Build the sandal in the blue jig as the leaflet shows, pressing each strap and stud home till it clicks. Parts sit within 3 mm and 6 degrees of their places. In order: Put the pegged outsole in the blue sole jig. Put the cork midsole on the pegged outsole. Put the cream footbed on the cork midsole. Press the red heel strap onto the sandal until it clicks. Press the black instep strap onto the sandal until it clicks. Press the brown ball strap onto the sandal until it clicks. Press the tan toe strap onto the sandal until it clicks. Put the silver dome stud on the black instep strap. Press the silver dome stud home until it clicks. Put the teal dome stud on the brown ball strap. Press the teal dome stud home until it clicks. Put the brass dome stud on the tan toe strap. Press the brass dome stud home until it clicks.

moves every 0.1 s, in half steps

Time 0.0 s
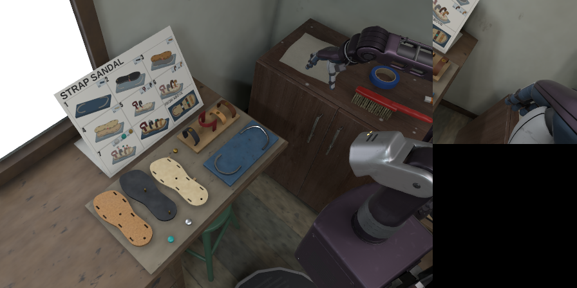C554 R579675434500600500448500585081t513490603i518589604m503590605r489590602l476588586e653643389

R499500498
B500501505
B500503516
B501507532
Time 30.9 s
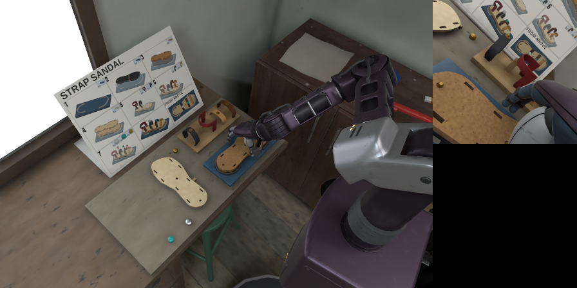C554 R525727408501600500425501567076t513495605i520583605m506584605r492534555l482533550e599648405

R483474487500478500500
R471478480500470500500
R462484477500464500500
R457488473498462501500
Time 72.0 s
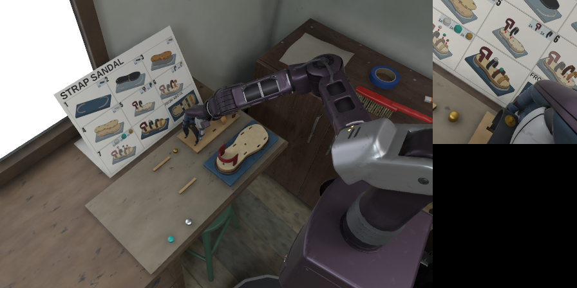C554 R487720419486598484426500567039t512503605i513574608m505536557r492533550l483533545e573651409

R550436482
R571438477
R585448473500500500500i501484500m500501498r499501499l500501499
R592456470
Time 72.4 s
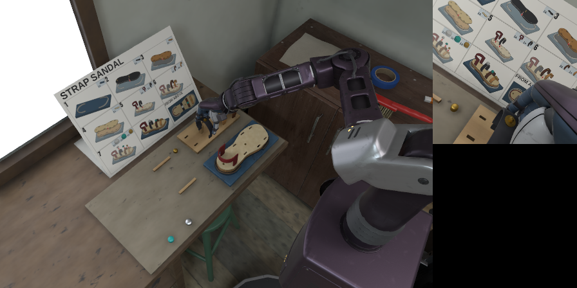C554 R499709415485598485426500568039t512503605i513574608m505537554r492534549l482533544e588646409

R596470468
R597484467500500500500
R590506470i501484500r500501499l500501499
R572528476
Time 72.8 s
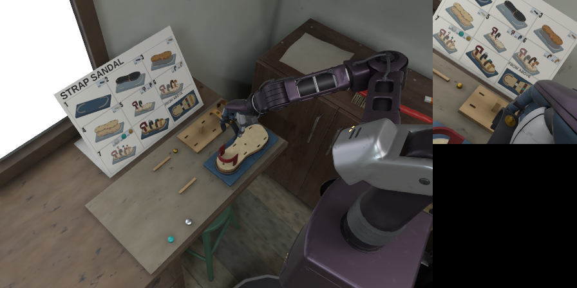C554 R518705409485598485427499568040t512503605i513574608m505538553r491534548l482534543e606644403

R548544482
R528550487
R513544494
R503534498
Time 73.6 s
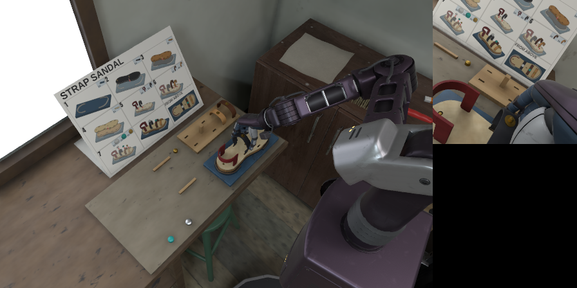C554 R525716406485598485426499568040t512503605i513574608m505538553r492535547l482535543e610645401

R497500499498502501500
R497502502
R497504502498502501500
R497506502497502499500
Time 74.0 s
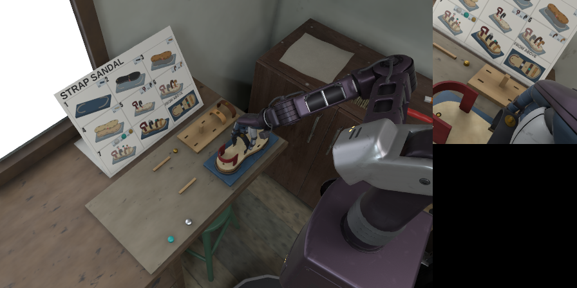C554 R524717407484597484427500569040t512503605i513574608m505538553r492535547l482535543e609645402

R498508501
R497510499t503528497i500484500r500501499
R499510498
R499512498
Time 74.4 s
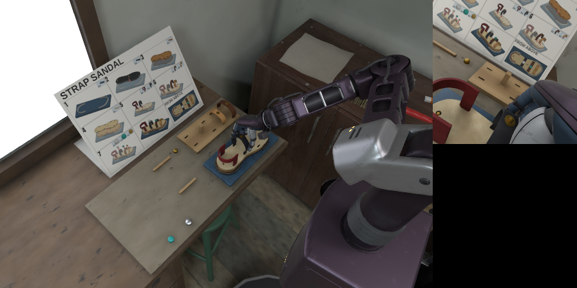C554 R524719407484597483428501569040t513503605i512574607m505538553r492536547l482535543e608645402

R499512498
R499512498
R499512498
R499512498
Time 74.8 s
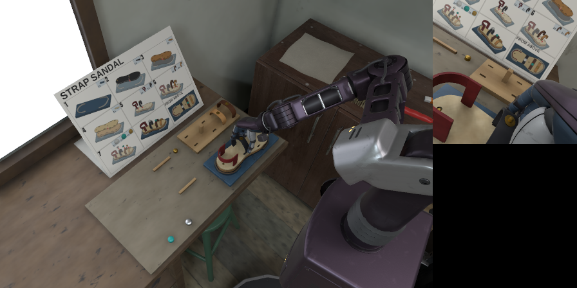C554 R524722407484597483428501569040t513503605i512574607m505538553r492536547l482535543e607646403

R499512498
R499500498
Rt501527497i501484500
hold
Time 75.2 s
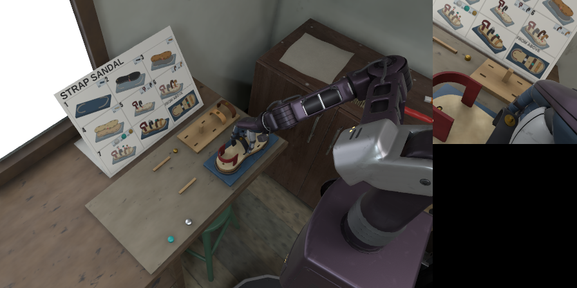C554 R524722407484597483428501569040t514503605i512574607m505538553r492536547l482535543e607646403

R499500498
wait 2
Rt501530496i502481500
R499502498t502541490i503469496
R499506498t502542490i502467496
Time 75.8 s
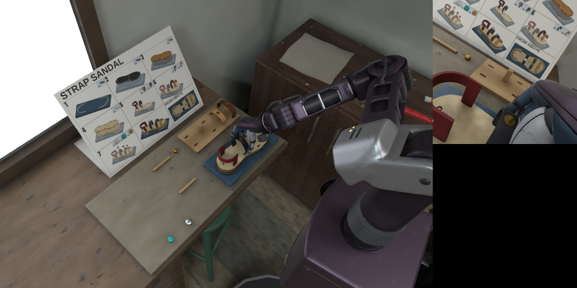C554 R524722407484597483428501569039t513504605i514573608m505538553r492536547l482535543e607646403

R499508498
R498510501i502466495
R497514502
R497516502
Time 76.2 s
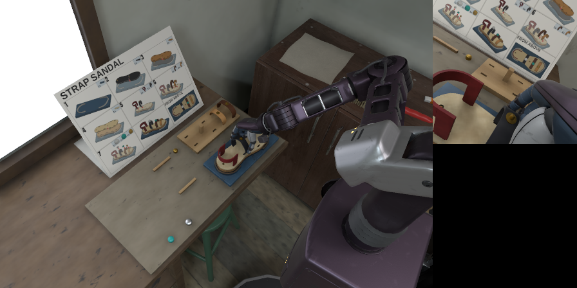C554 R525722407484597483427500569038t513506605i513575607m505538553r492536547l482535543e607646403

R497518502
R497520502
R497520502
R497502502
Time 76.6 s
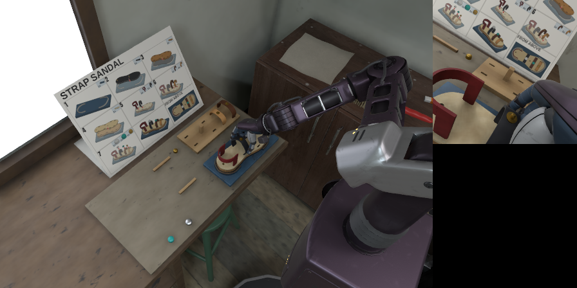C554 R525723407484597483428500569038t514505605i513574607m505538553r492536547l482535543e606646403

hold
hold
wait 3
R496502500t502533494i502472498
R496500500t500513499i500489500
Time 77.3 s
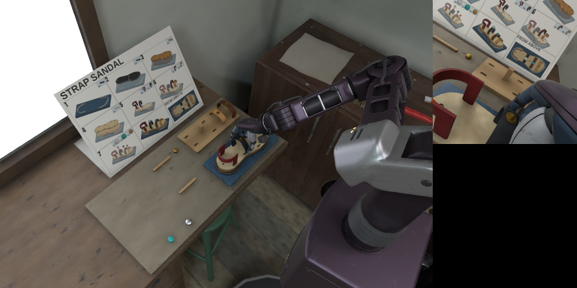C554 R525722407484597483428500569038t514505605i513574607m505538553r492536547l482535543e607646403

Rt500499500i500501500
R496498500t500497500i500503500
R498488501t500496500i500504500
R498478504t500483497i500508498m500499504r500498502l500499503
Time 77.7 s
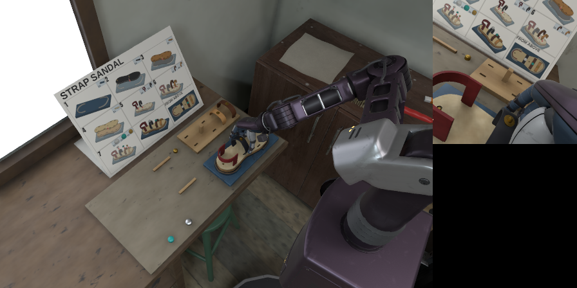C554 R524721407484597483428501569045t513500604i513578607m505537553r492536547l482535543e607646403

R494478520t500483497i500508498m500500505r500498505l500499502
R487486543t500491498i500509497m500500506r500499504l500499505
R483494567t499500500i500507498m500500505r500500506l500499503
R480502581i500505498m500500504
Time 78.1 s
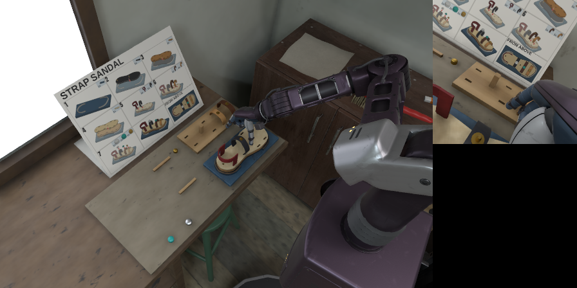C554 R522719417485597483428501569061t513488602i513586605m505537560r492534553l482533547e606645403

R478506592503498501500m500500503l500500501
R477508595t500501501l501500501
R478510597r500500501l501500501
R477514595l500500501
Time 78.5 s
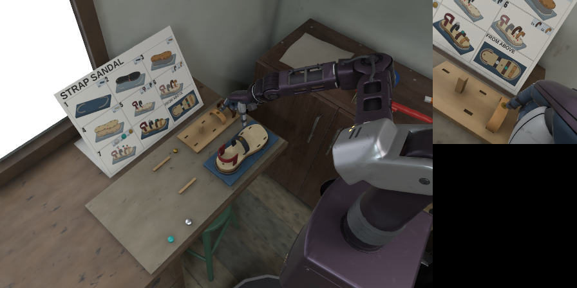C554 R518721436485597483427500568060t513489603i513585605m505537562r492534555l482533548e599647406

R478516589l500500502
R481522576
R489532554502498499500
R492538533
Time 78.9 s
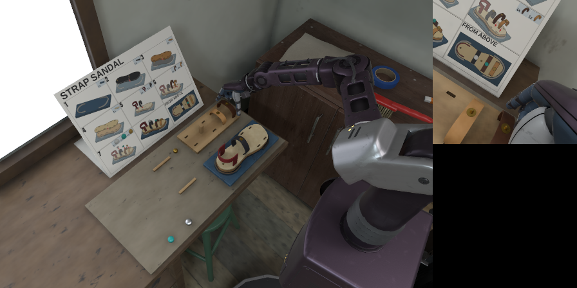C554 R515726450485597483426500568059t513489603i513585605m505537562r492534556l482533550e588651408

R497536514
R499526503
R501514497
hold
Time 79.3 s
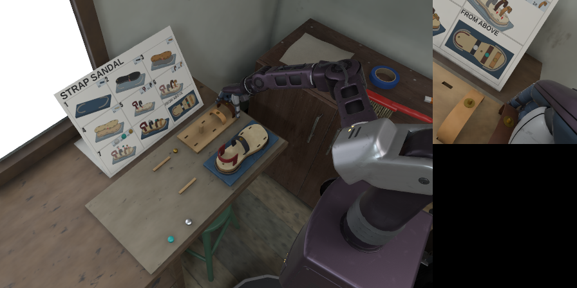C554 R515731451485597483426500567059t513489603i513585605m505537562r492534556l482533550e585655408

hold
hold
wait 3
R500496496
hold
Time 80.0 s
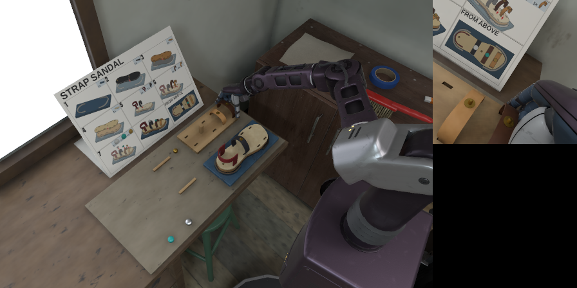C554 R515731451485597484426500568059t513489603i513585605m505537562r492534556l482533550e585655408

hold
hold
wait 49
R502498496t500509501i500495500
R504498495i500495500
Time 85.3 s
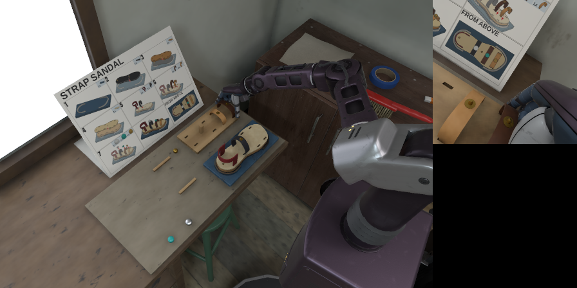C554 R515731451485597484426500568059t513490603i513585605m505537562r492534556l482533550e585654408

Rt500508501i500499500
R502498496i500499500
Rt500514502i500489502m500500498r500500498l500500498
Rt500524501i500479502m500500497
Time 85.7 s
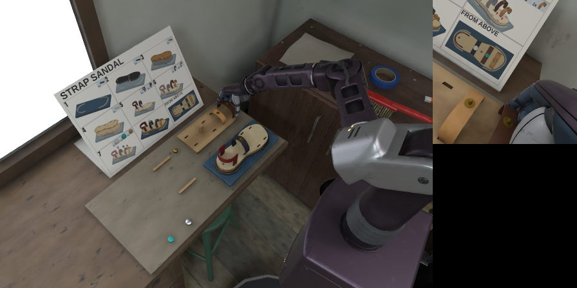C554 R515730451485597484426500568051t513496604i513582606m505537562r492534555l482533550e585654408

Rt501527501i501476502r500500497l501500498
Rm500500497l501501498
R502500496502500499500r500500498
R504498495m500500497r500500498l500500498
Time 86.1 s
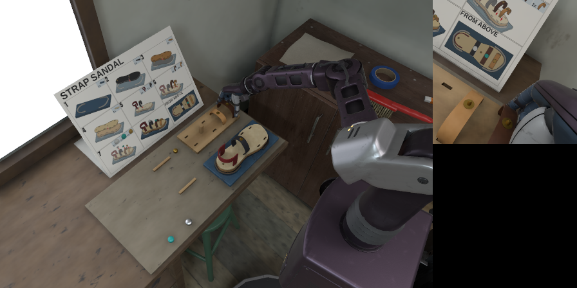C554 R515730452485598484426500568049t513496605i514579607m505537558r492534552l483534547e585654408

R503490493r500500498l500500498e501486502
R503478493
R505458490m500500498r500500498l500500498
R512446478500502500500
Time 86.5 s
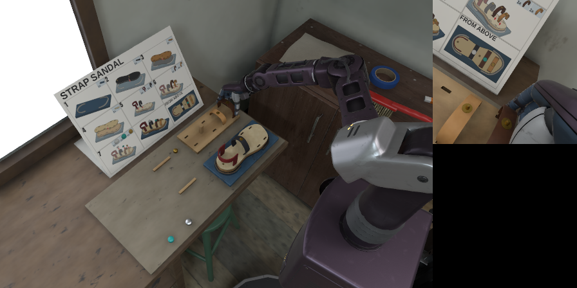C554 R515727451485598484426500568049t513496605i514579607m505537556r492534550l482534545e587651408

R523446455
R537454432498500501500i500481501m500501498r500501498l500501499
R547470409
R554484398498500501500
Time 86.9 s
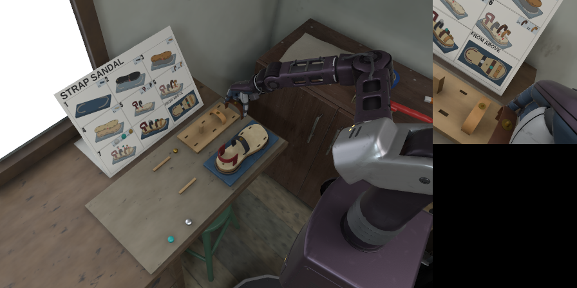C554 R522718440485598484427499568050t513495604i513578607m505538553r492535548l482534543e600645405

R552494399
R547498409498500501500r499501499l500501499
R536502425497500502500
R529506441
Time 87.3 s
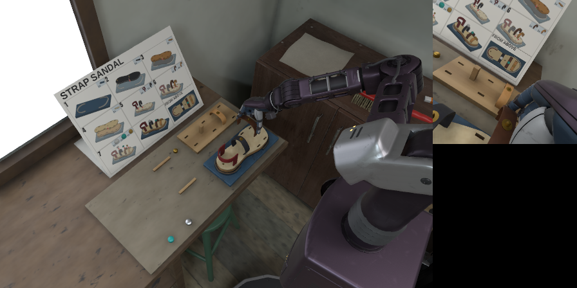C554 R531717422483597484427499569050t513495604i513578607m505538553r491535547l482535543e613643400

R519510459498500501500
R512512471
hold
hold
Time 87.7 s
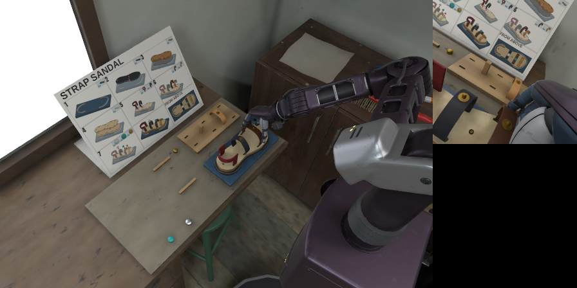C554 R534719416483597484427498569050t513495604i513578607m505538553r491536547l482535542e616643398

hold
R499500498
hold
R499502498t502529500r500501500
R500502500
hold
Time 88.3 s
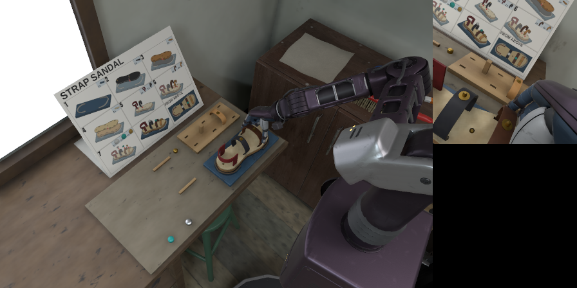C554 R534719416483597483427499569050t513495604i513578607m505538553r491536547l482535542e616643398

R499500498
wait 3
R497502499502500499500
R494502502
R491502501502500496500
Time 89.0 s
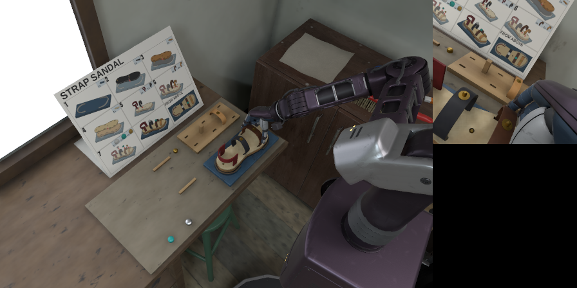C554 R534720417483597484427499569050t513495604i513578607m505538553r491536547l482535542e615643398

R493504500
R494506499
R499510498
R499512498
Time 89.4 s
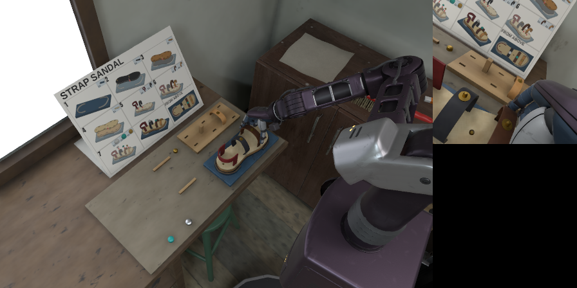C554 R533721417484598485427499569050t513495604i513578607m505538553r491536547l482535542e614643399

R499512498500498500500
R499512498
R499512498
R499514498
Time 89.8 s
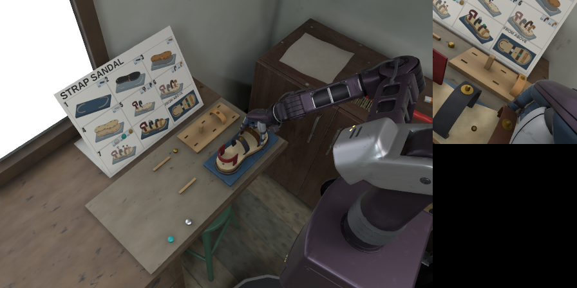C554 R533723417485598484427499568050t513495604i513578607m505538553r491536547l482535542e612644400

R499512498
R499510498
R499498498
R499498498
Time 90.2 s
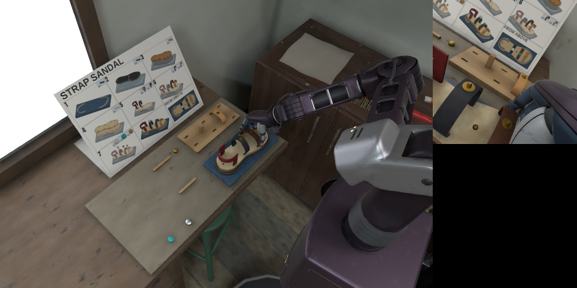C554 R533724417484598484427499568050t513495604i513578607m505538553r491536547l482535542e612644400

hold
hold
hold
hold
R499502498t503540498i501473500
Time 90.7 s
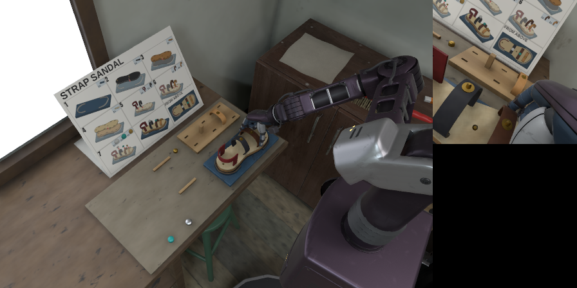C554 R533724417485598484427499568050t513495604i513578607m505538553r491536547l482535542e612644400

R501504497t503546495i501466497
R501508497
R499510498t503546494i503466497
R498512501t503544494i504464497
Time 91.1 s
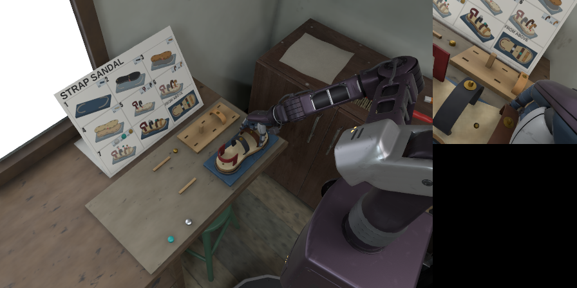C554 R533725417484598484427499568048t514498605i512579607m505538553r491536547l482535542e612644400

R498514501t502543495
R498518501
R497520499
R497520499t501542495i503462497
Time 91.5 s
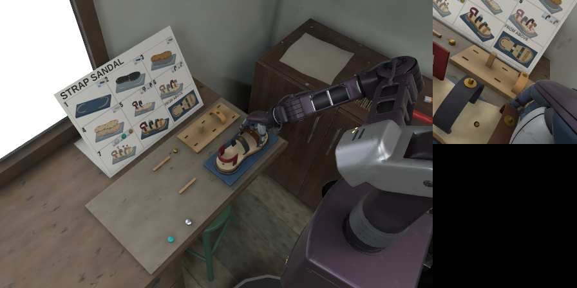C554 R533725417484598485427499568048t514498605i513579607m505538553r491536547l482535542e611644400

R497500502
hold
R496502500
hold
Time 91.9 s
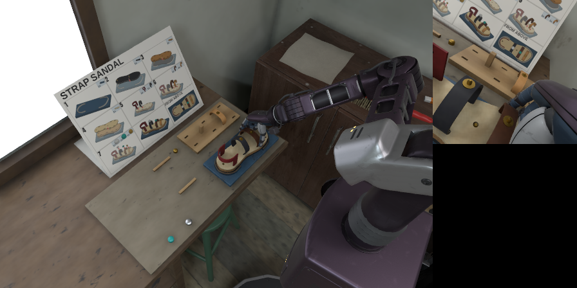C554 R533725417484598484427499568048t514498605i514579607m505538553r491536547l482535542e612644400

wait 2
R496502498t500526500i500477501
R496500498t500504501i500496501
Rt500498500i500501500
R497498499t501497500i501502500
R497488499t501497500i501502500
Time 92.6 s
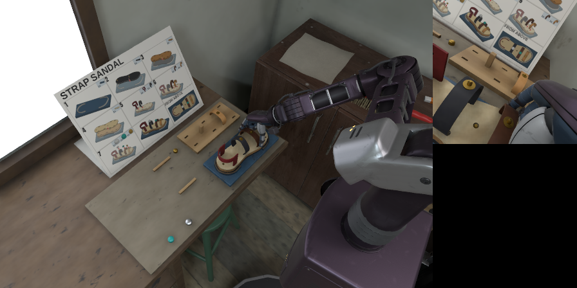C554 R533725417485598484427499568053t514494604i513581606m505538553r491536547l482535542e612644400

R499474498502500499500
R496456500503500498500t500499500
R492444505504500495500t499498499i499503499m500499504r500499504l500499503
R472440520507500493500i499504498m500498506r500499503l501497503
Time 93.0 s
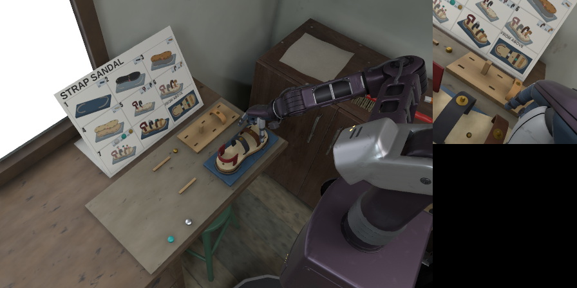C554 R532717418486598486427499568056t514492604i514583606m505538554r491536548l482535543e614643399

R455448538509500492500t499498499i499504498m500499506r500498505l500499504
R437478554509500492500i500504499m500500505r500500503l501498503
R429510564508500490500t499499500m500500504r500501503
R426536566510498489500i500501500r500500502l501499502
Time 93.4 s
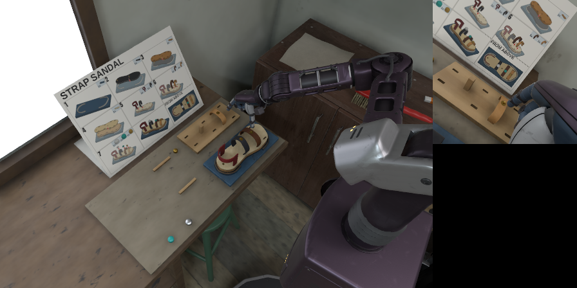C554 R522712428492599491427500568060t513490603i513589604m505536561r491535553l482532547e605644404

R429546564511498491500
R438550556512500493500l500500501
R447552547510500494500r500500501l500500501e417522514
R464552532508500495500
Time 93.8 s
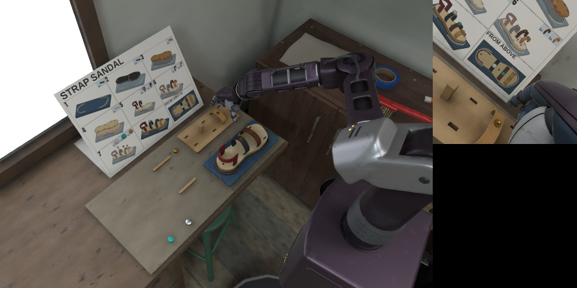C554 R511721438497600497426500567060t513490603i513589604m505536562r492535554l482532549e587649408

R476548522507500496500l500501501
R491542508r500499501
R498532501
R501518497
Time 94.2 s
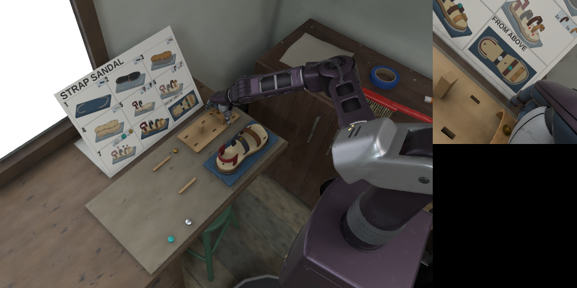C554 R507730443500600499426500567060t513490603i513589604m505536562r492534555l482533550e580653409

hold
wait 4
R501498497
hold
R501496497
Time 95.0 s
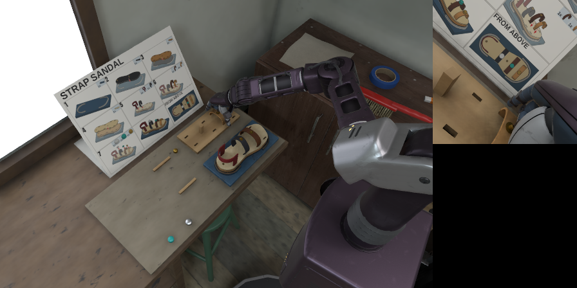C554 R507731443500600500426500567060t513490603i513589604m505536562r492534555l482533550e580653409

hold
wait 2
Rt500504501i499495501
R502498499
Rt500505501i500495501
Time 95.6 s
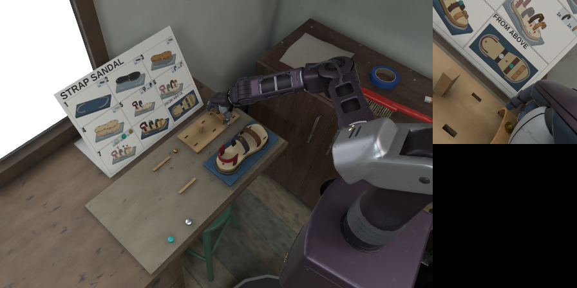C554 R507731443500600500426500567054t513493604i512584605m505536562r492534555l482533550e580653409

Rt500506500i500494500
Rt500505500i500494500
Rt500504500i500495500
Rt500505500i500495500
Rt500505500i500495500
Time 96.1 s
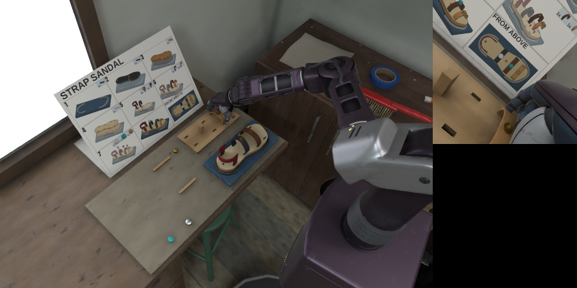C554 R507731443500600500426500567042t513501604i513575605m505536562r492534555l482533550e580653409

Rt500505500i500495500
Rt500505500i500495500
Rt500514500i501486500m500500498r500500498l500500498
Rt501524499i502477498m500500497l501500498
Rt501525498i502475497r500500497
R501498497t501526497i502474496m500500497l501501498
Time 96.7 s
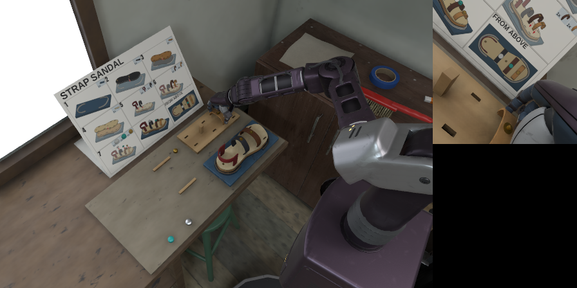C554 R507731443500600500426500567039t513503605i513574605m505536559r492534553l482533548e580653409

R501490497r500500498
R501478497m500500497r500500498l500500498
R506464494r500500498l500500498
R516452488502500499500
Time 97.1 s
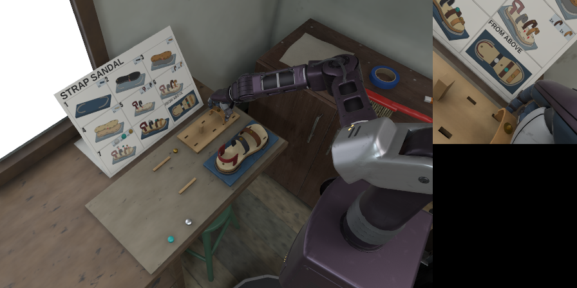C554 R508727443500600500426500567039t512503604i512573605m505536556r492534551l482533546e582652409

R534446476m500500498r500500498l500500498
R552444467
R570446458500502500500
R581448452t502526498m500501498r500501498l500501499
